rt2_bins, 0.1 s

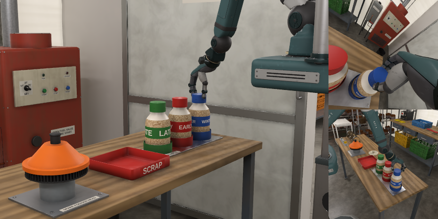R 550 -130 185, 1 0 -100, 96 -29 1, 49, tips 15 15 124, 21 78 125, 3 78 125. Camera -489 1267 430, 65 -74 -17, -75 -66 0

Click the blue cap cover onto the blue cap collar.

0 128 128 127 128 128 128 165 128 128 128 128 128 128 128 128 128
